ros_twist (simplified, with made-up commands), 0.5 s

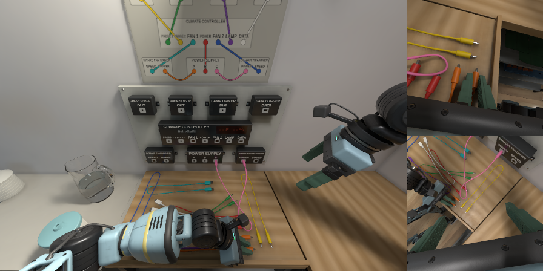R 428 -271 306, 22 29 -93, 80 -60 1, 110. L 348 -145 16, 0 -69 -72, -100 0 0, 11. Base. Head 0 34. Camera 179 0 580, 83 0 -55, 0 -100 0

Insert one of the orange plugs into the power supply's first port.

right_twist: {linear: {x: 0.000, y: 0.000, z: 0.000}, angular: {x: 0.00, y: 0.00, z: 0.00}}
right_gripper: {position: 0.110}
left_twist: {linear: {x: 0.017, y: 0.013, z: 0.118}, angular: {x: 0.00, y: 0.00, z: 0.14}}
left_gripper: {position: 0.000}
cmd_vel: {linear: {x: 0.000, y: 0.000}, angular: {z: 0.000}}
head: {pan: 0.00, tilt: 0.00}
